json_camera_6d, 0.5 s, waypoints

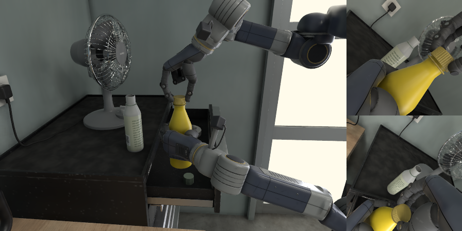R 15 -47 632, 3 92 39, -93 -12 35, 24, tips 8 27 124, 24 64 124, 6 67 126, -10 43 56, -22 42 51. L 14 30 705, 4 -37 93, 100 3 -3, 31, tips 8 -8 123, 21 -54 119, 4 -53 115, -12 -50 117, -29 -71 111. Camera 1351, -3 -92 -38
{"right": {"position": [0.015, -0.047, 0.632], "rotation": [-0.374, 0.367, -0.852, -0.927, -0.123, 0.354], "gripper": 0.024, "thumb": [0.008, 0.027, 0.124], "index": [0.024, 0.064, 0.124], "middle": [0.006, 0.067, 0.126], "ring": [-0.010, 0.043, 0.056], "little": [-0.022, 0.042, 0.051]}, "left": {"position": [0.014, 0.030, 0.705], "rotation": [0.017, -0.929, -0.369, 0.999, 0.029, -0.028], "gripper": 0.031, "thumb": [0.008, -0.008, 0.123], "index": [0.021, -0.054, 0.119], "middle": [0.004, -0.053, 0.115], "ring": [-0.012, -0.050, 0.117], "little": [-0.029, -0.071, 0.111]}}

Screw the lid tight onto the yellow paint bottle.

{"right": {"position": [0.015, -0.049, 0.632], "rotation": [-0.393, 0.366, -0.843, -0.919, -0.129, 0.372], "gripper": 0.027, "thumb": [0.007, 0.024, 0.124], "index": [0.024, 0.066, 0.124], "middle": [0.006, 0.069, 0.126], "ring": [-0.010, 0.043, 0.055], "little": [-0.021, 0.041, 0.051]}, "left": {"position": [0.013, 0.030, 0.704], "rotation": [0.016, -0.928, -0.373, 1.000, 0.020, -0.007], "gripper": 0.016, "thumb": [0.009, -0.022, 0.124], "index": [0.020, -0.046, 0.116], "middle": [0.005, -0.047, 0.110], "ring": [-0.011, -0.047, 0.115], "little": [-0.029, -0.070, 0.112]}}
